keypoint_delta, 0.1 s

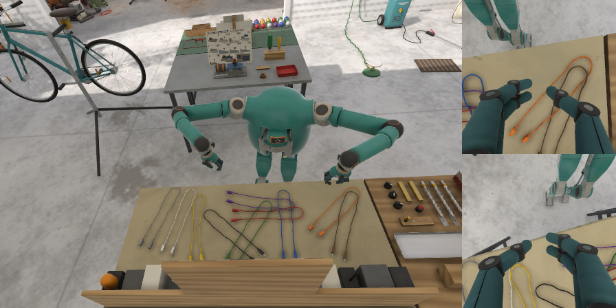R -193 1044 859, 10 97 20, 97 -5 -24, 22, tips 0 -20 146, 12 19 147, -12 19 147. L 409 1043 719, 0 97 22, 98 5 -21, 22, tips 0 20 145, 12 -19 146, -12 -19 146. Base. Camera 2038, -7 74 67, 100 10 0

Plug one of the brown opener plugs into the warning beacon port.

R500500500t500500500i500500500m500500500 L500500499504500500495500502t500500500i500500500m500500500 B517493546
